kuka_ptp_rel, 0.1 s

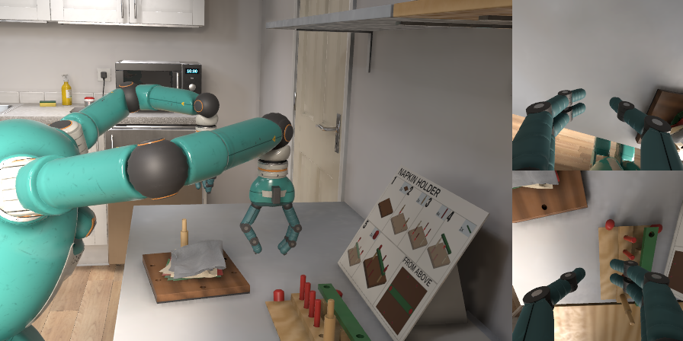R joints 122 76 -79 95 104 -94 47, 545 -258 156, 0 0 -100, 100 -2 0, 35, tips 0 -26 145, 12 26 147, -12 25 146. L joints 128 90 -88 112 -72 89 -26, 471 290 144, -1 0 -100, 26 -97 0, 34, tips 0 26 146, 12 -25 147, -12 -25 146. Torso joints 358. Base. Camera 295 -1336 559, 19 96 -22, 98 -19 3

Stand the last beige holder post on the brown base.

R: PTP_REL {A1 -0.85, A2 0.60, A3 0.22, A4 -3.23, A5 -0.54, A6 -0.44, A7 -3.91}
R: GRIP(35.4)
L: GRIP(34.1)
